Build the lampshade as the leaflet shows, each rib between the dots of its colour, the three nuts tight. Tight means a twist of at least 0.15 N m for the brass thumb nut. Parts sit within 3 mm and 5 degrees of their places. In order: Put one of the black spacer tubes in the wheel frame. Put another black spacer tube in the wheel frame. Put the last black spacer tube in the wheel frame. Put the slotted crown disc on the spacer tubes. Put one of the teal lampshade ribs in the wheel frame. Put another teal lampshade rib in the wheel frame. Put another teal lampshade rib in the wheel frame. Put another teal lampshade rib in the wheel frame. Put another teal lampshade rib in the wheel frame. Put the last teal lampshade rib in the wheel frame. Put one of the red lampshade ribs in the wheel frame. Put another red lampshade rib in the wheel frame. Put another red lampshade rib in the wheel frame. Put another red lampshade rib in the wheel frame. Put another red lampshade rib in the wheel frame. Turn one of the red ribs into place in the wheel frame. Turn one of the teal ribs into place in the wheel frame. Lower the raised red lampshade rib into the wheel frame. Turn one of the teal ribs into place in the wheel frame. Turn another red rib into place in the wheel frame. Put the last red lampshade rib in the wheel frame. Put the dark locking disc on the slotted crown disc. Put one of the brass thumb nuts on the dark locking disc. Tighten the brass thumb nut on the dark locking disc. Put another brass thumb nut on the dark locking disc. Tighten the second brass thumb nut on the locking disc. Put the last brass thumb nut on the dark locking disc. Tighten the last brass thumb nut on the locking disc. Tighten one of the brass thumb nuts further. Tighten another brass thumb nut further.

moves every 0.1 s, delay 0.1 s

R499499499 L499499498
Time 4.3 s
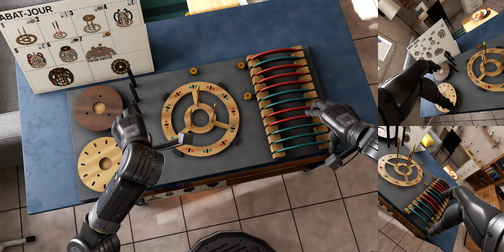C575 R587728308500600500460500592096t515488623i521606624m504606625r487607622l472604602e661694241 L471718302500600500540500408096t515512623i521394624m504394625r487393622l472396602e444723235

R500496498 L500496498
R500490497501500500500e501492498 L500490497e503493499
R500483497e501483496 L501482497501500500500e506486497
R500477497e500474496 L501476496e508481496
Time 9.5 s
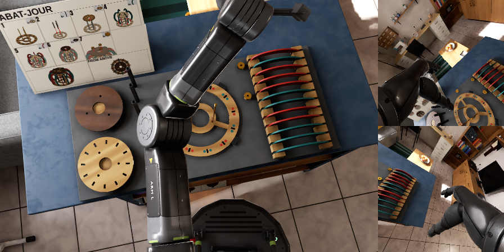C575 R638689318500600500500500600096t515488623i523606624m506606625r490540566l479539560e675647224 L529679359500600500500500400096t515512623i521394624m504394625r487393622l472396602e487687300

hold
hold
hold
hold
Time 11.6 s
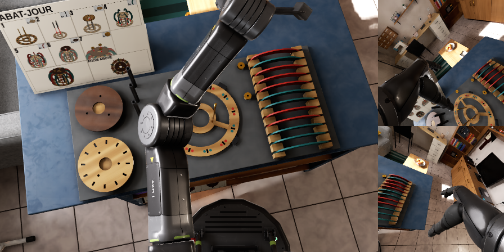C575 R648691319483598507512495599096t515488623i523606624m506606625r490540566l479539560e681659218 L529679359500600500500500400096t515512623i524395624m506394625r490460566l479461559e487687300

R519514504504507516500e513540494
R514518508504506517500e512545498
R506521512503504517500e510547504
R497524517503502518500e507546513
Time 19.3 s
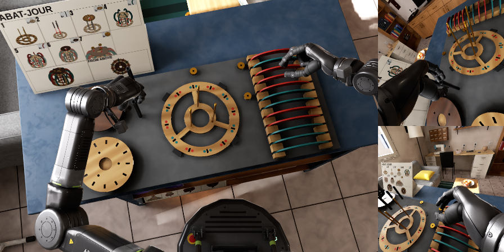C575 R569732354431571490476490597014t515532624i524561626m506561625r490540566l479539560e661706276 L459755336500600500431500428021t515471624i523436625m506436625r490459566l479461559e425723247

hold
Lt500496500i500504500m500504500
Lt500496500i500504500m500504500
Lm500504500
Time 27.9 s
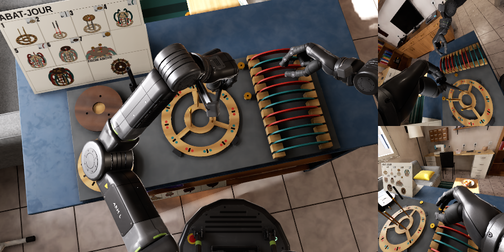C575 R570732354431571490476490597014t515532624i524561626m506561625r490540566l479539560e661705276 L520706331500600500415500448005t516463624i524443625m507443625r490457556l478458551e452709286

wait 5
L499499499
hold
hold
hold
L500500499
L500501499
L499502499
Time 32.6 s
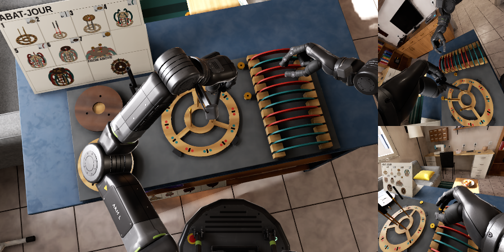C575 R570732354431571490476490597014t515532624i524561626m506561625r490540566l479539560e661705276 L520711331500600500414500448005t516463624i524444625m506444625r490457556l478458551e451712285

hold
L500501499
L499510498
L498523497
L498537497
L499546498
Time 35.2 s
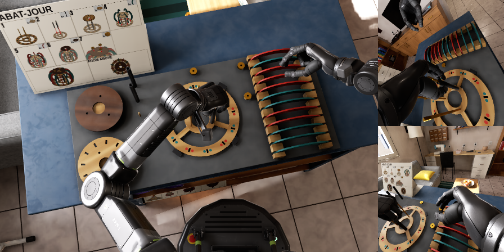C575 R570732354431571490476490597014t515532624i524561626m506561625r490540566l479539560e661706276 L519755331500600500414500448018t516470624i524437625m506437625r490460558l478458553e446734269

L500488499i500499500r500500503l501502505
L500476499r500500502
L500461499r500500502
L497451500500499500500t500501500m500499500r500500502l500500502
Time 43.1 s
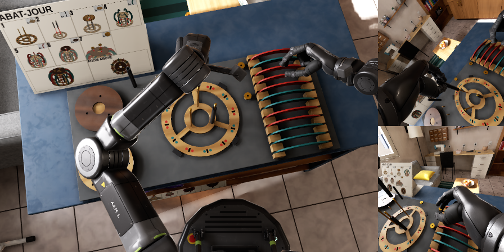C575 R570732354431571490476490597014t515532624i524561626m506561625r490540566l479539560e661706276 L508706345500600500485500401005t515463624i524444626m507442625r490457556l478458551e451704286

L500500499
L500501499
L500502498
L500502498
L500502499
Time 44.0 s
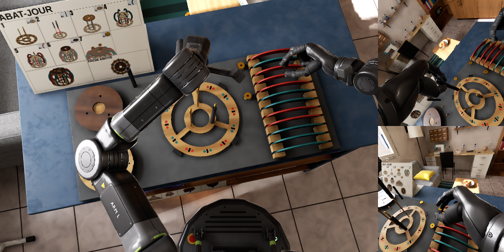C575 R570732354431571490476490597014t515532624i524561626m506561625r490540566l479539560e661706276 L508709345500600500485500401005t515463624i524444626m507442625r490457556l478458551e450706286

L500505498
Lt501491497i499503499m499506497
Lt501490497
Lt501489497i499504499
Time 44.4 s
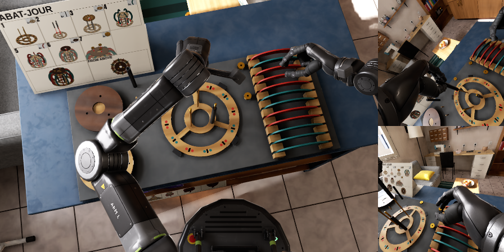C575 R570732354431571490476490597014t515532624i524561626m506561625r490540566l479539560e661706276 L508709345500600500485500401004t515463624i524445625m506443624r490457556l478458551e450706285

hold
L500501499i499504498
L500495499
L500489499
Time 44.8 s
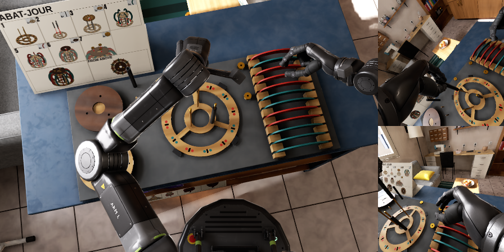C575 R570732354431571490476490597014t515532624i524561626m506561625r490540566l479539560e661706276 L508709345500600500485500401004t515462624i524445625m506442624r490457556l478458551e450706286

L500489499t501492497i499504499m500505498
L500493498t501494498i499503499m500504498
hold
Lt500493498
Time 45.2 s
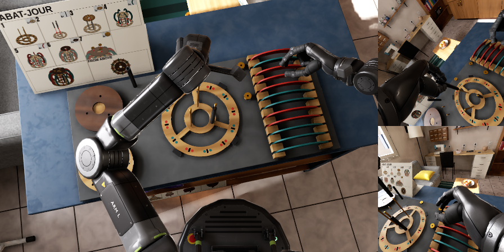C575 R570732354431571490476490597014t515532624i524561626m506561625r490540566l479539560e661706276 L508706345500600500485500401005t516463624i524444625m506442624r490457556l478458551e451704286

Lm500504499
hold
hold
hold
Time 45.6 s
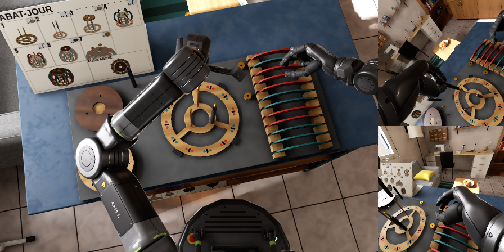C575 R570732354431571490476490597014t515532624i524561626m506561625r490540566l479539560e661706276 L508706345500600500485500401005t515463624i524444625m506442625r490457556l478458551e451704286

L499498499
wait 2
L500499499
hold
L498501498
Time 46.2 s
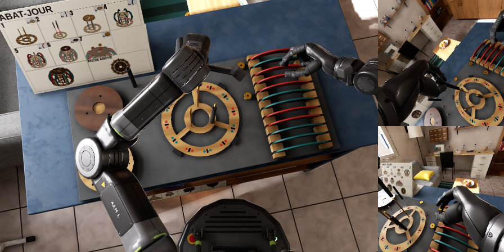C575 R570732354431571490476490597014t515532624i524561626m506561625r490540566l479539560e661706276 L508706345500600500485500401005t515463624i524444625m506442625r490457556l478458551e451704286

L496502498
hold
hold
L500500499
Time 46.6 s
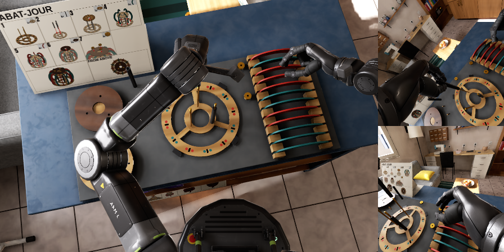C575 R570732354431571490476490597014t515532624i524561626m506561625r490540566l479539560e661706276 L507707345500600500485500401005t515463624i524444625m506442625r490457556l478458551e450705286

L500502499
L500503498
L499503498
L499503499
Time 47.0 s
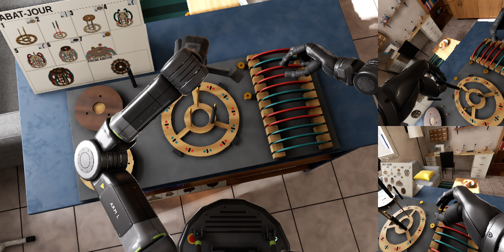C575 R570732354431571490476490597014t515532624i524561626m506561625r490540566l479539560e661706276 L507708345500600500485500401005t515463624i524444625m506442625r490457556l478458551e449706285

L500503499
L500504499
L500504499
hold
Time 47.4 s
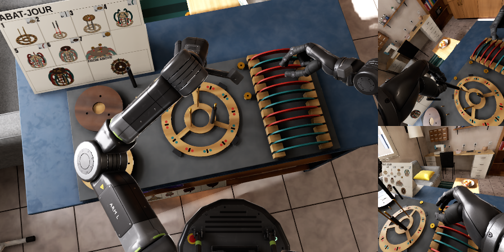C575 R570732354431571490476490597014t515532624i524561626m506561625r490540566l479539560e661706276 L507710345500600500485500401005t515463624i524444625m506442625r490457556l478458551e449707285

L500500499
Lt499493498m500505498
hold
L500501498
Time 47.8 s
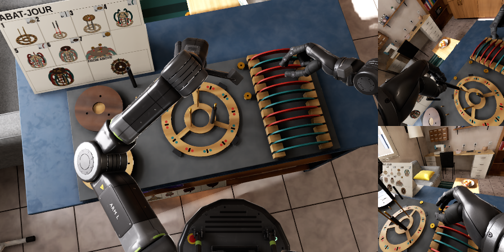C575 R570732354431571490476490597014t515532624i524561626m506561625r490540566l479539560e661706276 L507711345500600500485500401005t515463624i524444625m506442625r490457556l478458551e449707285

L502510497
L503522497
L502536498
L501546498
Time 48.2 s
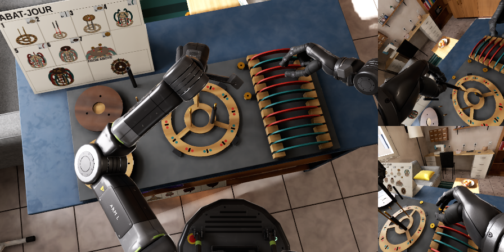C575 R570732354431571490476490597014t515532624i524561626m506561625r490540566l479539560e661706276 L508720344500600500485500401005t515463624i524444625m506442625r490457556l478458551e448712282

L500553498
L500555499
L500555499
L500554499e495521483
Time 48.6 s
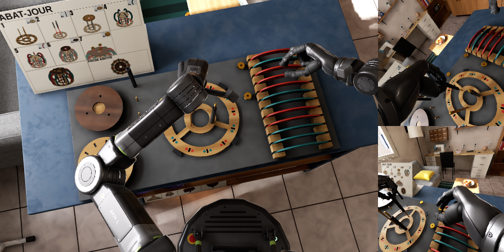C575 R570732354431571490476490597014t515532624i524561626m506561625r490540566l479539560e661706276 L508743344500600499485499401005t515463624i524444625m506442625r490457556l478458551e446724275

L500539499
L499524499
L500510499t500491497m500505497
Lt500493498
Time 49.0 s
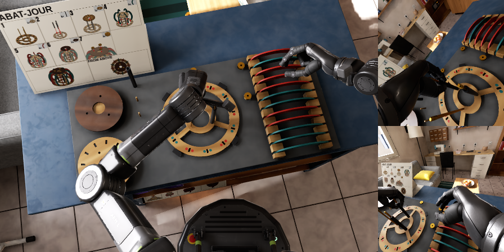C575 R570732354431571490476490597014t515532624i524561626m506561625r490540566l479539560e661705276 L508755344500600500485500401005t515463624i524444625m506443625r490457556l478458551e445728272

L500499499m500504498
hold
Lt500495499i500502500m500503499
Lt500498500i500501500m500501500
Lt500501500i500499500m500499500
Li500498500m500499500
Lt500502500i500498500m500498500
Lt500502500i500497500m500498500
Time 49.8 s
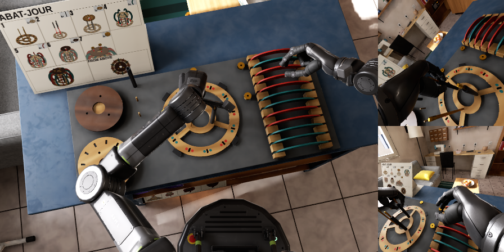C575 R570732354431571490476490597014t515532624i524561626m506561625r490540566l479539560e661705276 L508755344500600500485500401009t515465625i524442626m506441625r490457556l478458551e445728272

Lt500506500i500494500m500494500r500501501l500501501
Lm500495500r500500503l500502504
Lm500498500r500501504l500501503
L500497499i499498500r500503504l501502503
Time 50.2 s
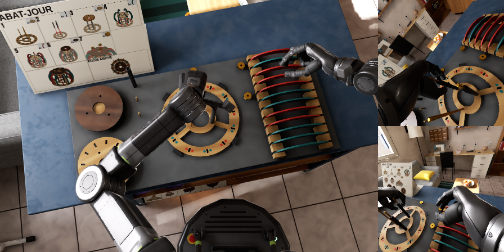C575 R570732354431571490476490597014t515532624i524561626m506561625r490540566l479539560e661705276 L508755344500600500485500401019t514470625i524437626m506435625r490458559l478460554e445728271

L500487499r500503504l501501504
L500474499r500502504
L500459499r500500502l500499503
L497451500m500499501r500500502l500500502
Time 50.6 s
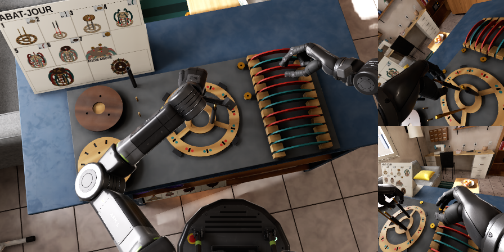C575 R570732354431571490476490597014t515532624i524561626m506561625r490540566l479539560e661705276 L508746344500600500485500401020t515471625i523436626m506436625r490461564l479461558e445725274

L483456506
L467471511m500499500r500500502
L454489515500500500500r500499501
L448500517r500499501
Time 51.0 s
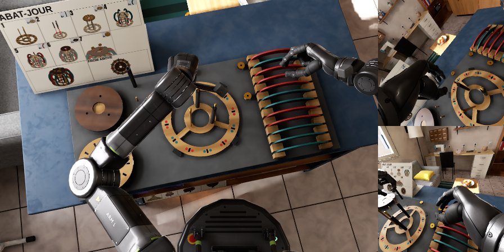C575 R570732354430571490476490597014t515532624i524561626m506561625r490540566l479539560e661705276 L496733349500600500485500401021t515471625i523435626m506435625r490460566l478461560e441718274

L446507518
L446506518
L447506518e487493489
L448507518
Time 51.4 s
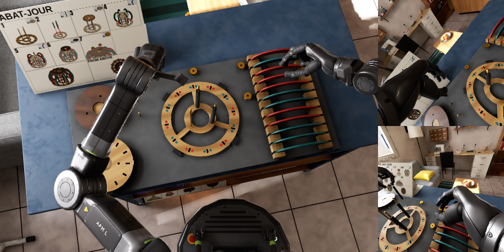C575 R570732354431571490476490597014t515532624i524561626m506561625r490540566l479539560e661706276 L474736357500600500485500401021t515471625i523435626m506435625r490460566l479461560e434716268

L448509518
L453511516
L468517510
L486520504
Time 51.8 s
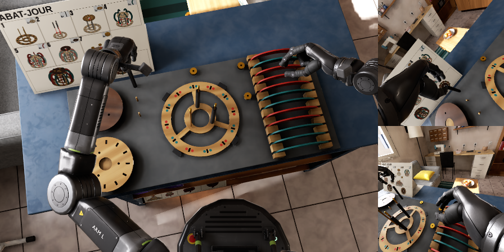C575 R570732354431571490476490597014t515532624i524561626m506561625r490540566l479539560e661706276 L454742363501600500485500401021t515471625i523435626m506435625r490460566l479461560e433715267

L497514500
L501505499
hold
hold
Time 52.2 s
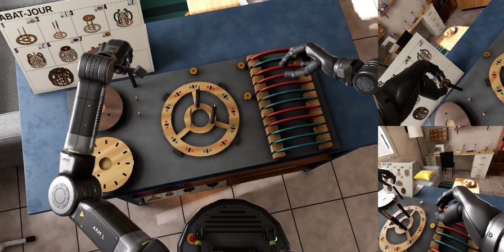C575 R570732354431571490476490597014t515532624i524561626m506561625r490540566l479539560e661705276 L454746364500600500485500401021t515471625i523435626m506435625r490460566l479461560e433717266

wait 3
L501498499
hold
hold
L501498499
hold
hold
L501509499
L501519499
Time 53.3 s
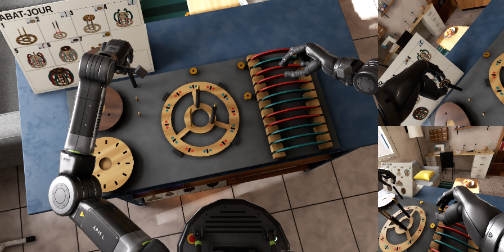C575 R570732354431571490476490597014t515532624i524561626m506561625r490540566l479539560e661705276 L454746364500600500485500401021t515471625i523435626m506435625r490460566l479461560e433717266

L501526499
L501523499t500496500i500503500m500502500
L501515499t500494500i500506500m500505500
L500505499t500494500
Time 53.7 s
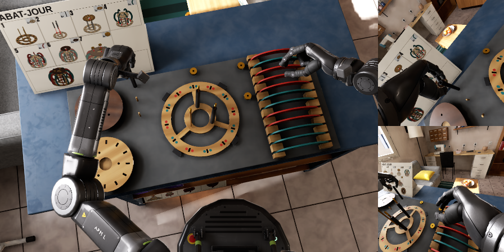C575 R570732354431571490476490597014t515532624i524561626m506561625r490540566l479539560e661706276 L454756364500600500485500401017t515469625i523437626m506436625r490460566l479461560e434721265

L500499499t500494500i500506500m500505500
Lt500495500i500506500m500505500
Li500506500m500505500
Lt501497499i500503499m500501500
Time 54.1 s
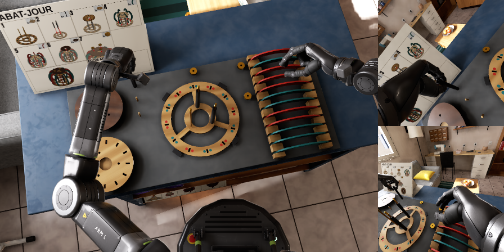C575 R570732354431571490476490597014t515532624i524561626m506561625r490540566l479539560e661706276 L454757364500600500485500401007t514464625i524443626m506442626r490460566l479461560e434721265

Lt501492497i499503498m500501498r500500499l500500499
Lt502487496i499504498m500503498r500500497l501500497
Lt502486495i499506497m500505497
Lt501488496r500500497l501499497
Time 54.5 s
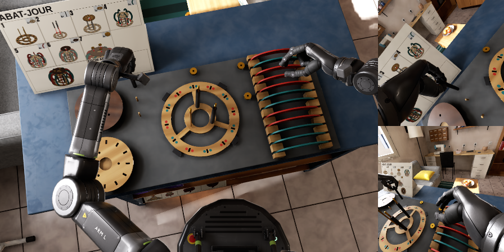C575 R570732354431571490476490597014t515532624i524561626m506561625r490540566l479539560e661706276 L454757364500600500485500401005t515462624i524443626m506442625r490460564l479461558e434721265

L501495499i498507497r500500497l501499497
L501482499i498507498r500500497
L501465499r500500497l500500498
L503452497
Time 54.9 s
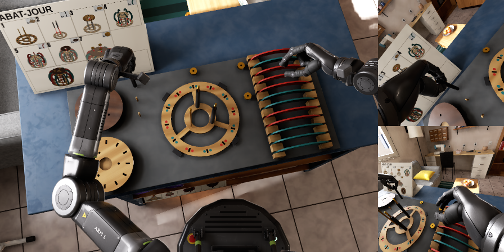C575 R570732354431571490476490597014t515532624i524561626m506561625r490540566l479539560e661706276 L454752364500600500485500401004t515462624i524444626m506442625r490460560l479460554e433718265

L507447494500499500500t502489496r500499497l500500498
L516448488500498500500e496481504
L524453481500496500500
L530458477500495500500r499499499l500499499
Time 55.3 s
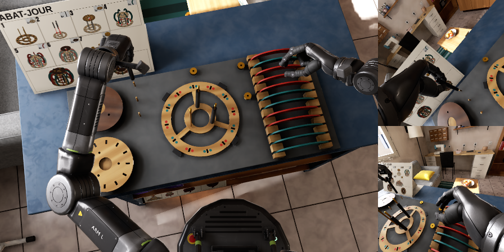C575 R570732354431571490476490597014t515532624i524561626m506561625r490540566l479539560e661706276 L457734362500600501486501401004t515462624i524444626m506442625r490459558l479460552e432713267

L532460475500495500500
L534461474499495500500
L534462474499495500500r500499499l500499499
L536463474499495500500
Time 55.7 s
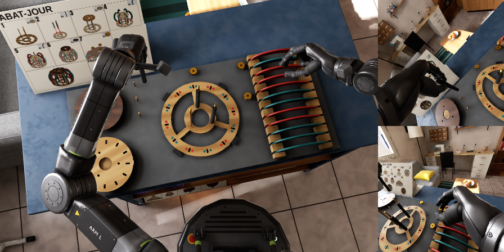C575 R570732354431571490476490597014t515532624i524561626m506561625r490540566l479539560e661706276 L471715350500600501495501400004t515462624i524444626m506442625r490458557l478459552e433706270

L537467472500495500500
L540476470500494500500e511484515
L544485467499494500500e506477511
L545493466499493500500e507472511
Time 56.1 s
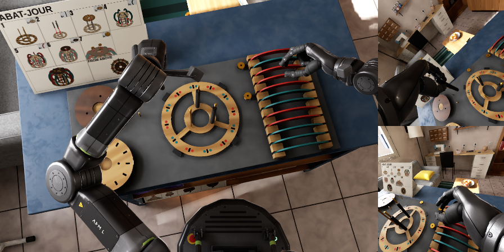C575 R570732354431571490476490597014t515532624i524561626m506561625r490540566l479539560e661705276 L487704339500600501503501400004t515462624i524444626m506442625r490458556l478458551e436699276

L542499468499494500500e506472509
L528506478499496499500e503480504
L512510490e498489498
L503509497e497496497
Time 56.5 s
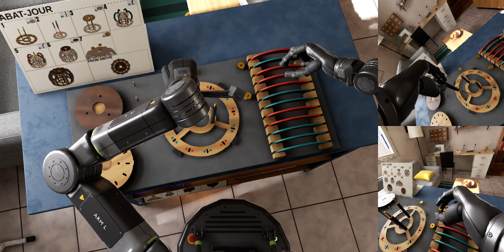C575 R570732354430571490476490597014t515532624i524561626m506561625r490540566l479539560e661705276 L502705328500600500511500401004t515462624i524444626m506442625r490458556l478458551e437691278

L500503499500500500500
hold
L500498499
hold
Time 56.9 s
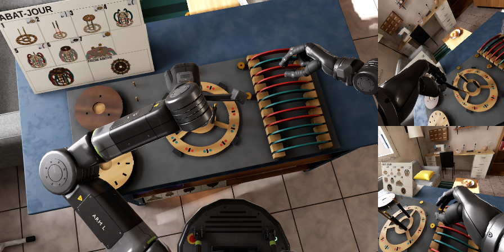C575 R570732354431571490476490597014t515532624i524561626m506561625r490540566l479539560e661706276 L502706328500600500511500401004t515462624i524444626m506442625r490458556l478458551e437690277

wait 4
L499499499
hold
hold
hold
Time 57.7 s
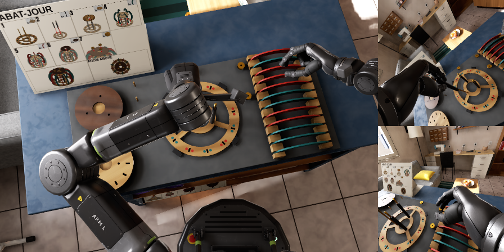C575 R570732354431571490476490597014t515532624i524561626m506561625r490540566l479539560e661706276 L502706328500600500511500401004t515462624i524444626m506442625r490458556l478458551e437691277

L501500499
L502502500
hold
L501500499
L501500499
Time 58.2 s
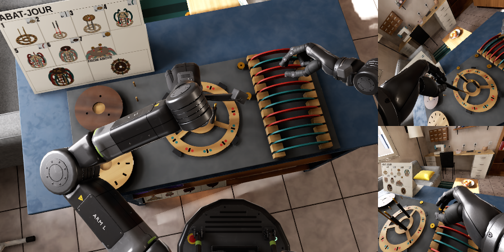C575 R570732354431571490476490597014t515532624i524561626m506561625r490540566l479539560e661706276 L502707328500600500511500401004t515462624i524444626m506442625r490458556l478458551e437691277

L500501499
L500502499i498508497r500499500
L500503499
L500503499
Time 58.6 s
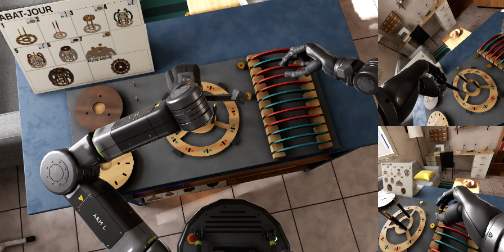C575 R570732354431571490476490597014t515532624i524561626m506561625r490540566l479539560e661706276 L502708328500600500511500401004t515462624i524444626m506442625r490457556l478458551e437692277

L500504498
L500504498
L500504499
L500503499
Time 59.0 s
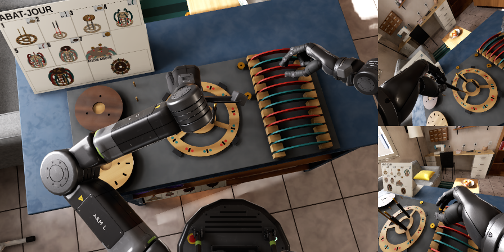C575 R570732354431571490476490597014t515532624i524561626m506561625r490540566l479539560e661706276 L502710328500600500511500401004t515462624i524444626m506442625r490457556l478458551e437693277

hold
hold
hold
L499510497
L498523496
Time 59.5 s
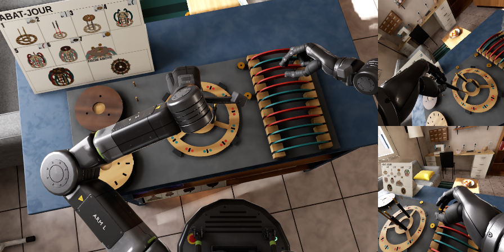C575 R570732354431571490476490597014t515532624i524561626m506561625r490540566l479539560e661705276 L502711328500600500511500401004t515462624i524444626m506442625r490457556l478458551e436694276

L497537496
L498545497
L499552498
L500555499
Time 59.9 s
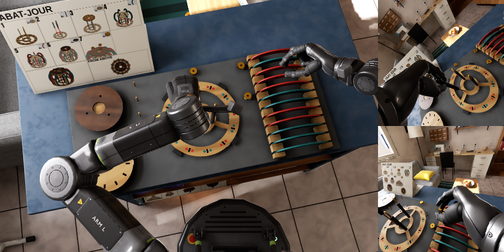C575 R570732354431571490476490597014t515532624i524561626m506561625r490540566l479539560e661706276 L502728327500600500511500401004t515462624i524444626m506442625r490457556l478458551e434703272

L500556499e496522489
L500553499e497519490
L500539499
L500525499
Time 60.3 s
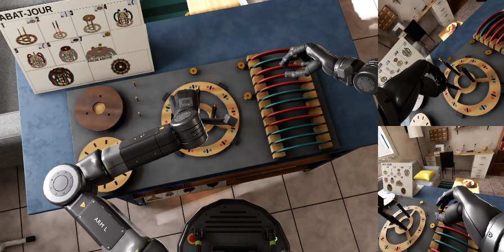C575 R570732354431571490476490597014t515532624i524561626m506561625r490540566l479539560e661705276 L502751327500600500511500401004t515462624i524444626m506442625r490457556l478458551e433711268

L500511499
hold
hold
Lt502491498i498506498m500503499
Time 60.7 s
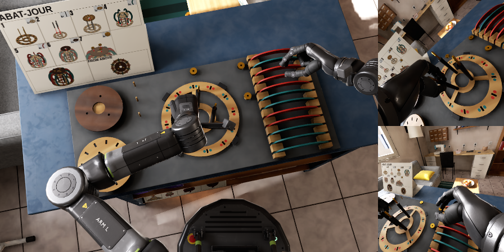C575 R570732354431571490476490597014t515532624i524561626m506561625r490540566l479539560e661705276 L502755327500600500511500401006t515464625i524443626m506442624r490457556l478458551e433712268

Lt501497499i499502499m500501499
Lt500501500i500499500m500499500
Li500499500m500499500
Lt500502500i500498500m500498500
Lt500502500i500498500m500497500
Lt500506500i500493500m500494500r500501501l500501501
Li500493500r500500503
Li500496500m500498501r500501504l500501504
